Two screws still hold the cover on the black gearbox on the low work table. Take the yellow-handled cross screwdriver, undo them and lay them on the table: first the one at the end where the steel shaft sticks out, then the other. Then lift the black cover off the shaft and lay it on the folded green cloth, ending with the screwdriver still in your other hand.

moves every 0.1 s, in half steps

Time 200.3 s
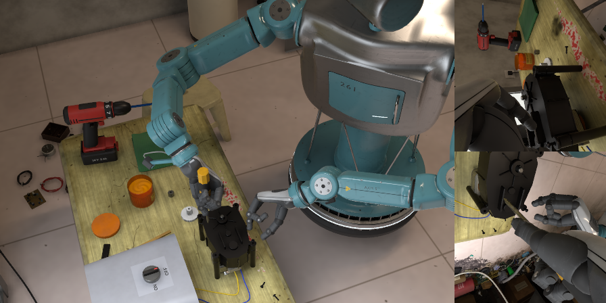C548 R482758436510533406578557528000t577585582i523538564m504534562e461740542 L509792449457575449576500435015t515474624i515432625m506457574e615737439

L480506477
hold
hold
hold
L501510498t500496500i500504500
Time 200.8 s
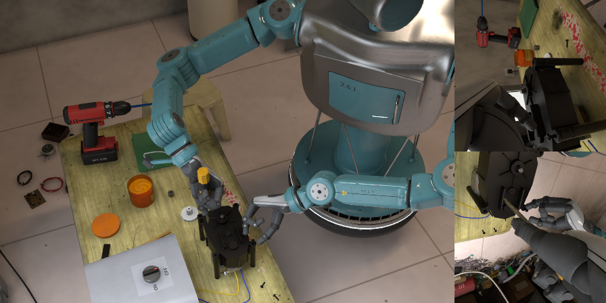C548 R482758436510533406578557528000t577585582i523538564m504534562e461740542 L508793447457574449576500435015t515474624i515432625m506457574e613736440

L501516498t500493499i501507499m500500499
L500520500t500499500i500501500m500500501
L500516500t500495499i500505499m499500500
L500510500t501485496i502514496m500500498
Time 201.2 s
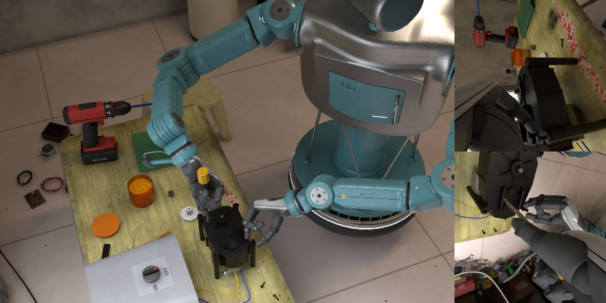C548 R482758436510533406578557528000t577585582i523538564m504534562e461740542 L508796447457574449576500435009t515470624i516436625m506457574e613738440

Lt500498500i500503500m500499500
Lt501490497i502510497m500500498
Lt499509502i498491502m500500502
Li498492502
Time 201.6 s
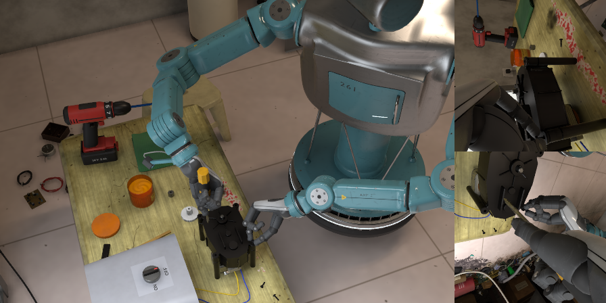C548 R482758436510533406578557528000t577585582i523538564m504534562e461740542 L508797447457574449576500435000t516463623i517443624m506456573e613738440

Lt499510502i498490502
Lt500499501i500501501
Lt500494500i500505500
L497500500
